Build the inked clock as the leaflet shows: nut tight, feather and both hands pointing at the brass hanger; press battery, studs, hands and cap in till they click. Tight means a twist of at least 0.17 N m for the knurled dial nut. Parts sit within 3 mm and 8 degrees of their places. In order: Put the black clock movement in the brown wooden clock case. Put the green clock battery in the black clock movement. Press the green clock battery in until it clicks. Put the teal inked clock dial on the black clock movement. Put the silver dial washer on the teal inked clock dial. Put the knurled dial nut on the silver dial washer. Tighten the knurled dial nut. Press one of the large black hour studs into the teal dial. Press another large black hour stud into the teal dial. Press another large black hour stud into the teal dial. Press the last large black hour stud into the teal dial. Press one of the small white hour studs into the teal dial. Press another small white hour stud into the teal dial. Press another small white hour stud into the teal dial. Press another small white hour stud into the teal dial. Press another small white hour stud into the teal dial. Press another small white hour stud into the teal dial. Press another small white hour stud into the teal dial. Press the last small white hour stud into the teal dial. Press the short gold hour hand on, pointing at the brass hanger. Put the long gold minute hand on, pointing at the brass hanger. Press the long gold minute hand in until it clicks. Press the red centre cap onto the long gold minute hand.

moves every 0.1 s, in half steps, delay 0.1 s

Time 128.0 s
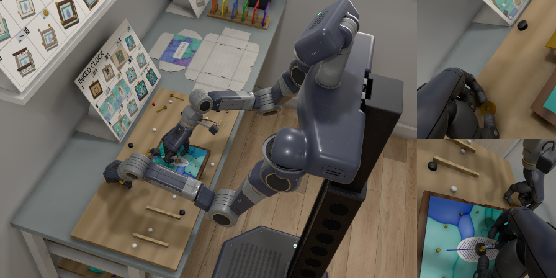C548 R494817511500600501426500432017t517525606i517569607m506544574r490540566l479539560e576791563 L447828490500600500574500432010t518471607i518438608m506455563r490457556l478458551e535794445

R502434499
R502434499
R502436499 Lt500487493i503515493
R502442499
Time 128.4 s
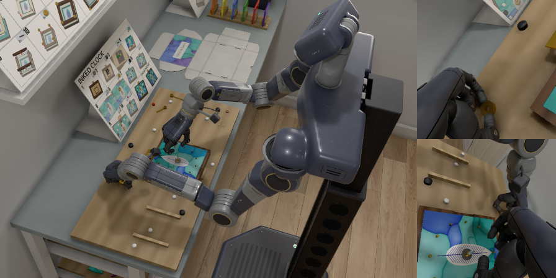C548 R494803511500600501426500432017t517525606i517569607m506544574r490540566l479539560e569787567 L447828490500600500574500432010t518471607i518438608m506455563r490457556l478458551e535794445

R502456499
R502470499
R502484499
hold
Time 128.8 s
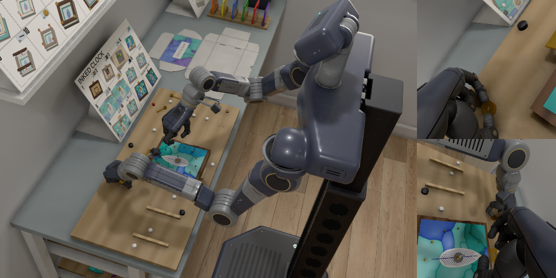C548 R494793511500600501426500432017t517525606i517569607m506544574r490540566l479539560e564783569 L447828490500600500574500432009t517471607i520438609m506455563r490457556l478458551e535794445

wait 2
R502500499
R502500496498498501500
R503498491495494503500
R504498485493490505500
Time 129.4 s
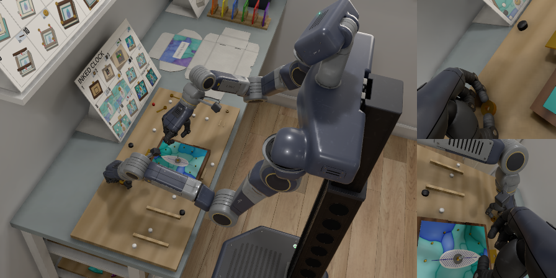C548 R494792510500600499427499431017t517525606i517569607m506544574r490540566l479539560e563782569 L447828490500600500574500432009t517471607i520438609m506455563r490457556l478458551e535794445

R506496481493486505500
R507496475492484506500 Lt502487493
R507494471487482506500e504504499
R509490467484480509500e507504500
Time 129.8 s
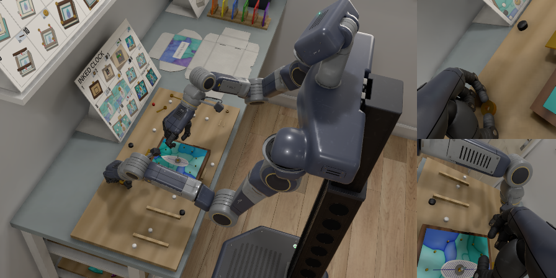C548 R495792505496600493435492424017t517525606i517569607m506544574r490540566l479539560e565784568 L447828490500600500574500432009t517471607i520438609m506455563r490457556l478458551e535794445

R509488467484480511500
R508486463482478513500
R509480460480478516500
R508476458475478520500
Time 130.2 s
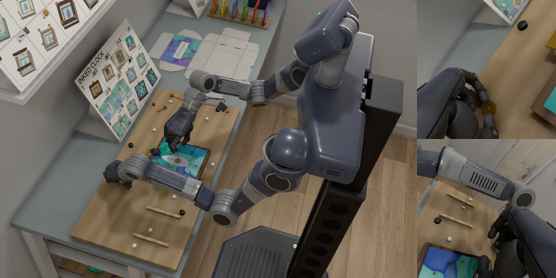C548 R496789497490597479450476417017t517525606i517569607m506544574r490540566l479539560e566785567 L447828490500600500574500432009t517471607i520438609m506455563r490457556l478458551e535794445

R508470458472478522500e516514489
R505466462471480525500e516512491
R502460464469484526500e516514489
R499454467466488528500e517516483
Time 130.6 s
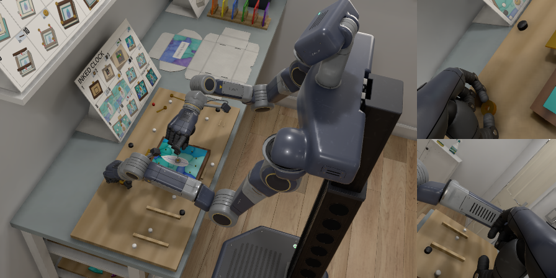C548 R497781487478587456470451418017t517524606i517569607m506544574r490540566l479539560e570789564 L447828490500600500574500432009t517471607i520438609m506455563r490457556l478458551e535794445

R497448471464492532500e519516482
R494444480464496532500e522516480 Lt503487493
R488442489462502533500e522516480
R483440497462510533500e524516479
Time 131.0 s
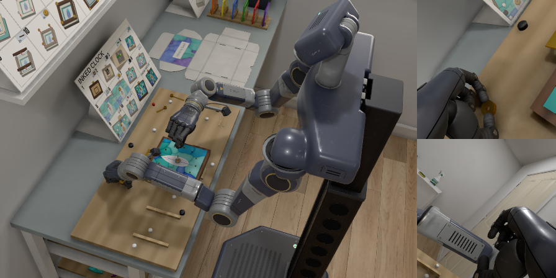C548 R495768481462565434489426434017t517524606i517569607m506544574r490540566l479539560e574792560 L447828490500600500574500432009t518471607i520438609m506455563r490457556l478458551e535794445

R477440509461518532500e526516477
R472444522462524529500e526516475
R465452537465530527500e526516475
R460460547467538523500e527514472
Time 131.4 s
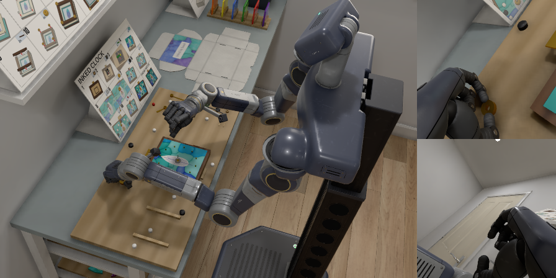C548 R488755484440533427500409458017t517524606i517569607m506544574r490540566l479539560e580795556 L447828490500600500574500432009t518471607i520438609m506455563r490457556l478458551e535794445

R460472552470540516500e527514469
R470486545475538513500e527514465
R487492524480532514500e528514459
R501498502485526513500
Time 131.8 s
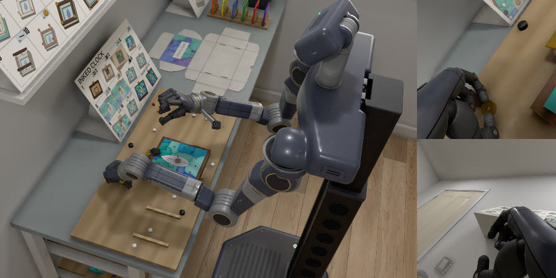C548 R479749495418511443502402478017t517524606i517569607m506544574r490540566l479539560e586799549 L447828490500600500574500432009t518471607i520438609m506455563r490457556l478458551e535794445

R510506493489522512500
R513516494491524508500
R513526498493526505500
R514538503497526499500
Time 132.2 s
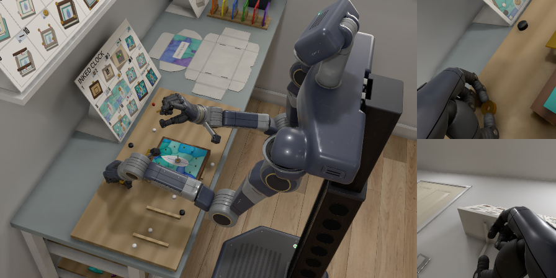C548 R480751495409501459506401486017t517524606i517569607m506544574r490540566l479539560e593801539 L447828490500600500574500432009t518471607i520438609m506455563r490457556l478458551e535794445

R513550505499528496500
R516562509503530491500
R520572508510530486500e555496484
R524580510513528484500e555492496 Lt503487493
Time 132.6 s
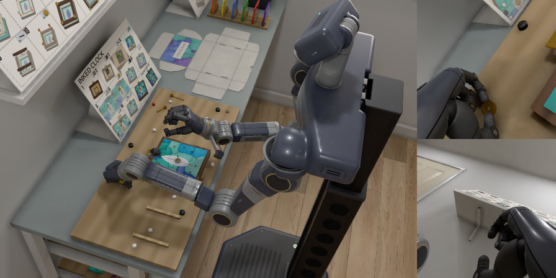C548 R483763497402506479497401485017t517524606i517569607m506544574r490540566l479539560e604801532 L447828490500600500574500432009t518471607i520438609m506455563r490457556l478458551e535794445

R528588512517526479500e554490501
R533594519520524476500e555488506
R533594523522522472500e551486511
R498546528501512473500
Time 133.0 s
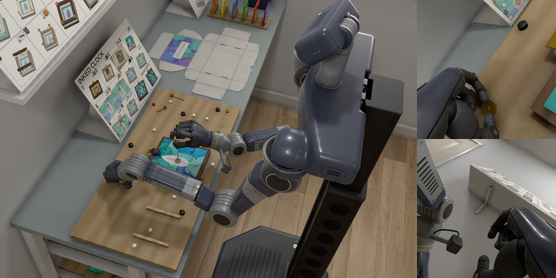C548 R489784501403524500477406474017t517524606i517569607m506544574r490540566l479539560e617799532 L447828490500600500574500432009t518471607i520438609m506455563r490457556l478458551e535794445

R452470529467498481500
R431420531450488488500
R440408532450484491500
R453406537454484493500
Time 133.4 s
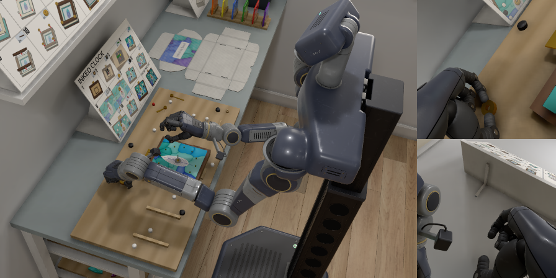C548 R479778507407536489464407495017t517524606i517569607m506544574r490540566l479539560e612800532 L447828490500600500574500432009t518471607i520438609m506455563r490457556l478458551e535794445

R464410539458482492500e433506515
R476418539464482491500e436502530
R485422545468482488500e440498547
R497436541474482487500e450494551
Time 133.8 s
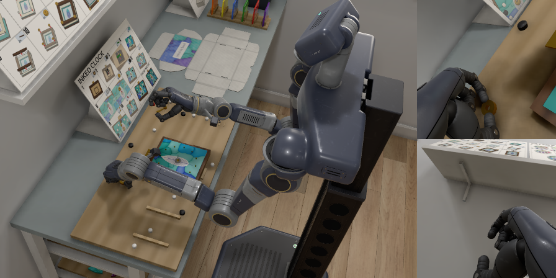C548 R472759515413536466457411518017t517524606i517569607m506544574r490540566l479539560e597801535 L447828490500600500574500432009t518471607i520438609m506455563r490457556l478458551e535794445

R505448535479484483500e460490555 Lt504487493
R511460534482486481500e469486560
R517474535484488477500e478482564
R521486534487490475500e487482562
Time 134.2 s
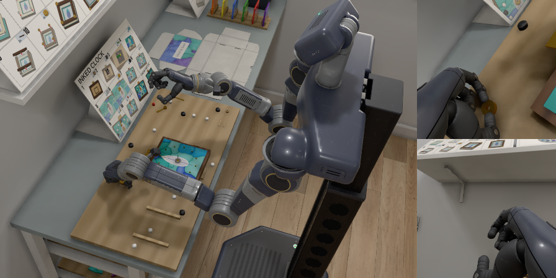C548 R474749522423540450443422525017t517524606i517569607m506544574r490540566l479539560e588799548 L447828490500600500574500432009t519471607i520438609m506455563r490457556l478458551e535794445

R524508535500494471500e495480559
R523538540517498469500e503480557
R525560546532498466500e509482552
R531570552539498465500e515482546
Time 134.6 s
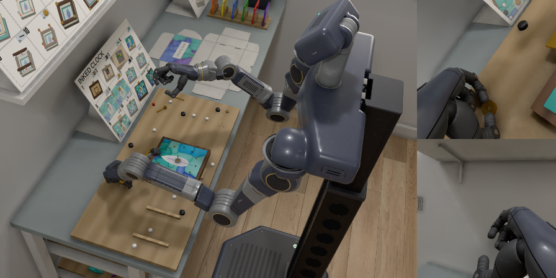C548 R479755531436559451426436520017t517524606i517569607m506544574r490540566l479539560e587795560 L447828490500600500574500432009t519471607i520438609m506455563r490457556l478458551e535794445

R536572553538498467500e518482541
R542568551535498466500e519482538
R548562552533496467500e519480535
R550556551532494468500e520482532
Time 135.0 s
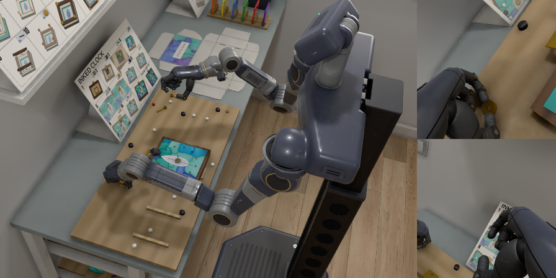C548 R488772543455584470411454503017t517524606i517569607m506544574r490540566l479539560e592792569 L447828490500600500574500432009t519471607i520438609m506455563r490457556l478458551e535794445

R552552547527496469500e519482531
R551546542523496470500e519482528
R550540541519496472500e519484524
R549534536517496476500e518486522
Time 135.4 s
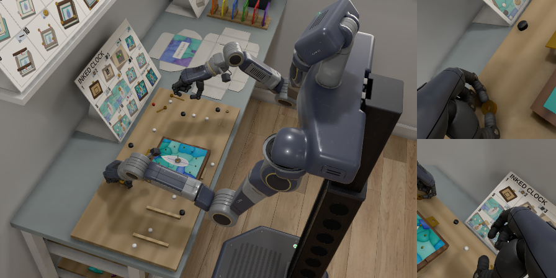C548 R500784554477596486403476492017t517524606i517569607m506544574r490540566l479539560e597788574 L447828490500600500574500432009t519471607i520438609m506455563r490457556l478458551e535794445

R545528530514496478500e515488519
R540522526511498480500e513488515
R535518522510498483500
R530514516508498487500
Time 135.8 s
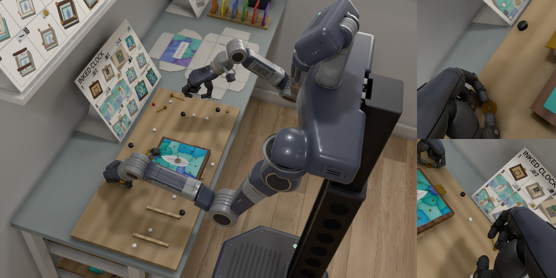C548 R510790562492600496401492489017t517524606i517569607m506544574r490540566l479539560e601786577 L447828490500600500574500432009t519471607i520438609m506455563r490457556l478458551e535794445

R522510511505498489500
R516508509504498492500
R509504503
R504500499
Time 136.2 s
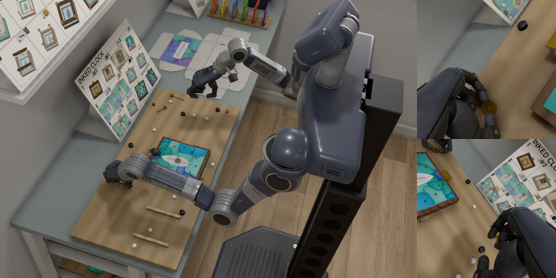C548 R515792565499600500401499487017t517524606i517569607m506544574r490540566l479539560e603785579 L447828490500600500574500432009t519471607i520438609m506455563r490457556l478458551e535794445

hold
hold
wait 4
L502484499
L503466501
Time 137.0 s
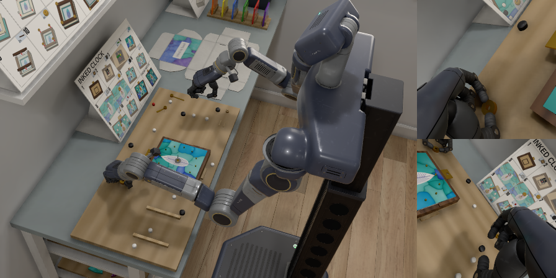C548 R515792565500600500401500487017t517524606i517569607m506544574r490540566l479539560e603785579 L447828490500600500573500432009t519471607i520438609m506455563r490457556l478458551e535794445

L501446502
L507436503
L525434507
L545442515
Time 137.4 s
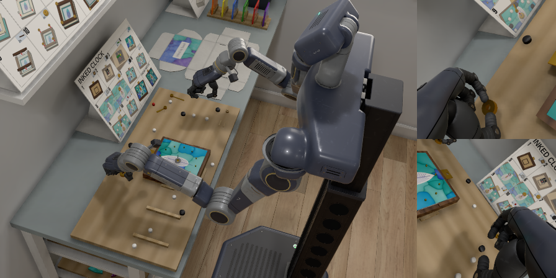C548 R515792565500600500401500487017t517524606i517569607m506544574r490540566l479539560e603785579 L448816491500600500574500432010t520471607i520438610m506455563r490457556l478458551e533793446

L567464527499500498500
L584482534
L592494538
L594498537
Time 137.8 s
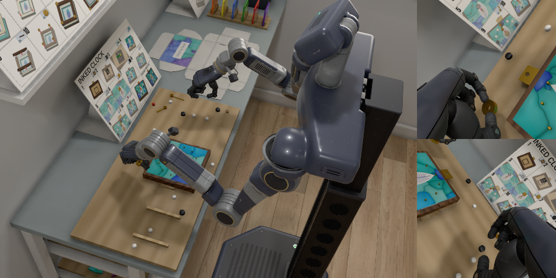C548 R515792565500600500401500487017t517524606i517569607m506544574r490540566l479539560e603785579 L464809497500600500574500432010t520471607i520438610m506455563r490457556l478458551e539795446

L594500537
R501498497 L592500538500500500500
L584500534
L571500529
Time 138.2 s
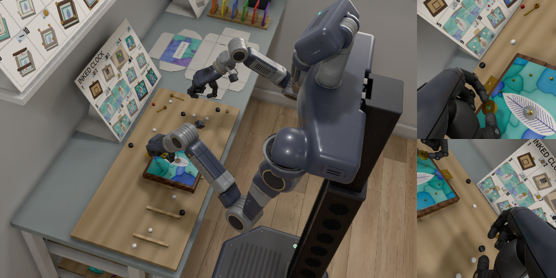C548 R515792565500600500401500487017t517524606i517569607m506544574r490540566l479539560e603785579 L484809506500600500574500432010t520471607i520438610m506455563r490457556l478458551e549799443

L550502519i500515490
L532504512
L517504503t502487493i503514492
hold
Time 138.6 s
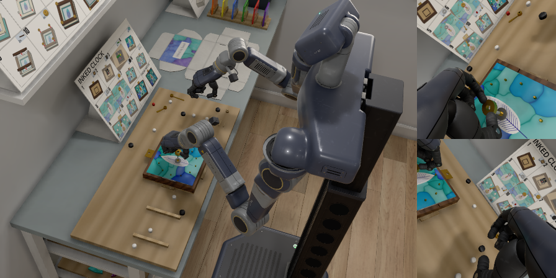C548 R515792565500600500401500487017t517524606i517569607m506544574r490540566l479539560e603785579 L494810510500600499574500432010t522471607i518438609m506455563r490457556l478458551e554800441

Lt500491495i502510495
Lt498495497i501507497l500500499
Rt499495500i499505500
Rt498488505i498513506 L499508498
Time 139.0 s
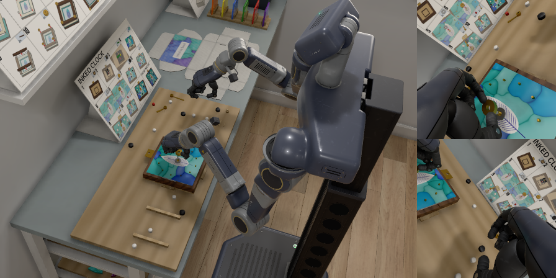C548 R515792565500600500401500487017t517524606i517570607m506544574r490540566l479539560e603785579 L494810510500600499574500432010t521471607i518438609m506455563r490457556l478458551e554800441

Rt498485513i498519517 L499518498t499495497
Rt499480517i499523516 L501522497
Rt499477511i500522507 L502524496
Rt503480503i501513500 L501522497
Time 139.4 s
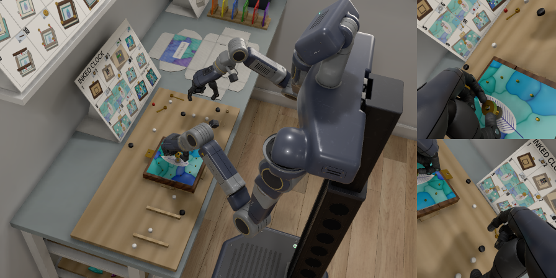C548 R515792565499600500401500487052t515503623i514596625m506544574r490540566l479539560e603785579 L494814510500600499574499432010t520471607i518438609m506455563r490457556l478458550e555800440

Rt501489499 L502518499
Rt500496499 L503514498
L502510499
L502510499t499494496i502509495
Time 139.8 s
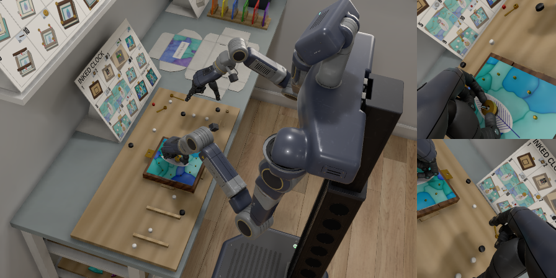C548 R515792565499600500401499487071t516488623i515605624m506544574r490540566l479539560e603785579 L494817510500600500574500432010t520471607i518438609m506455563r490457556l478458550e557801439

Lt499492496i502511495
Lt499491496i502512494
Lt500490496i503513494
Lt500488495i503515493
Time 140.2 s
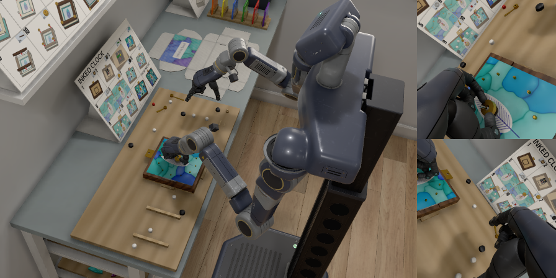C548 R515792564499600500401499487071t515488623i515605624m506544574r490540566l479539560e603785579 L494818510500600500574500432010t519471606i518437608m506455563r490457556l478458550e557801439

Lt500488494i503515492
L500506500
L500504500
L501504497
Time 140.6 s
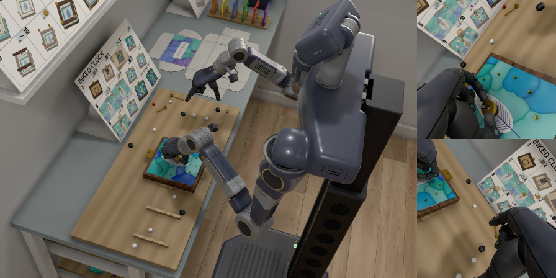C548 R515792564499600500401499487071t515488623i515605624m506544574r490540566l479539560e603785579 L494817510500600500574500433009t519471606i520438608m506455563r490457556l478458550e557801439

hold
L502504496
L505504497
hold
L504504499
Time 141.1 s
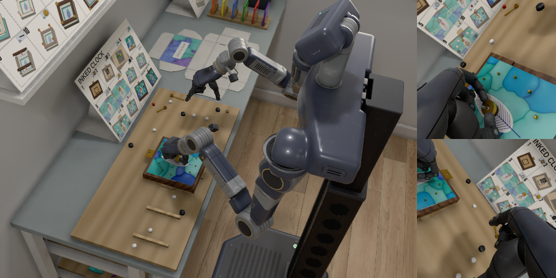C548 R515792565500600500401500487071t515488623i515605624m506544574r490540566l479539560e603785579 L494817510500600500574500432009t519471606i520437608m506455563r490457556l478458550e557801439

hold
hold
L503504501
hold
L500504500
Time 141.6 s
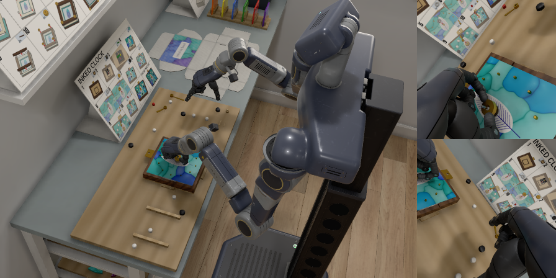C548 R515792565499600500401499487071t515488623i515605624m506544574r490540566l479539560e603785579 L494817510500600500574500433009t519471607i520437608m506455563r490457556l478458550e557801439

hold
L503502498
hold
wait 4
L502504499
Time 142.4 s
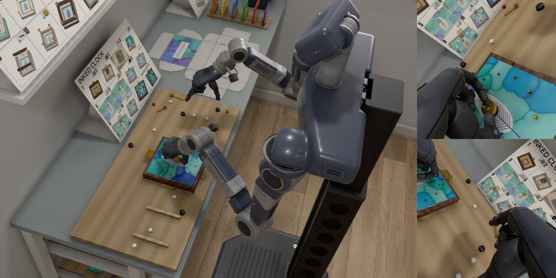C548 R515792565500600500401500487071t515488623i515605624m506544574r490540566l479539560e603785579 L494817510500600500574500432009t519471607i520437608m506455563r490457556l478458550e557801439

L502506499
hold
L503508498
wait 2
L500506500
L500504500
